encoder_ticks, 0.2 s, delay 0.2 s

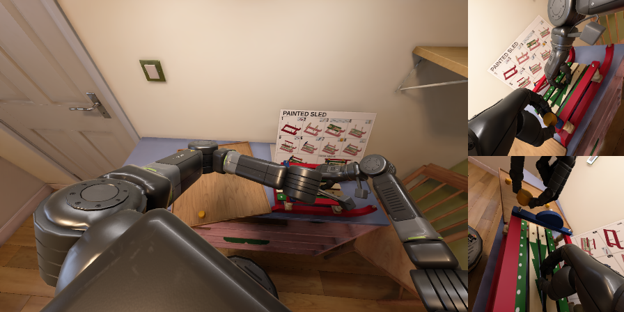R joints 54 16 -51 60 80 -74 -64, 527 -49 78, 1 1 -100, -1 100 1, 12, tips 16 35 123, 23 62 125, 6 63 125, -10 40 66, -22 39 59. L joints 56 20 -74 119 24 -107 84, 394 18 165, 0 -1 -100, -100 -9 0, 21, tips 15 -28 124, 24 -66 126, 6 -63 125, -10 -43 56, -22 -42 51. Torso joints 369. Base. Head 34 49. Camera 55 45 658, 54 37 -75, 57 -82 0
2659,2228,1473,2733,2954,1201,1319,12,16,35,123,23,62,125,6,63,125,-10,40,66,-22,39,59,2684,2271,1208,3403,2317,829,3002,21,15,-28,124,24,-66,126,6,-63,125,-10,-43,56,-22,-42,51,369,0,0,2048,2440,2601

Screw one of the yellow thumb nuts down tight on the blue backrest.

2648,2225,1471,2714,2952,1210,1302,26,14,22,126,23,62,125,6,62,126,-10,41,66,-21,39,59,2685,2266,1208,3396,2316,830,3001,7,16,-40,121,23,-60,124,6,-59,124,-10,-43,56,-21,-41,51,368,0,0,2048,2438,2601
